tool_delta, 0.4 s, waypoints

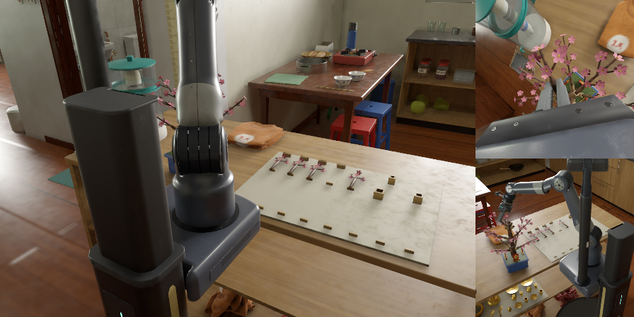R -182 314 1342, -34 86 37, 93 24 28, 10. Base. Camera 1449, -1 44 90, 100 3 0

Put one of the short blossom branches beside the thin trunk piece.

R485501505500500500490 B500500500
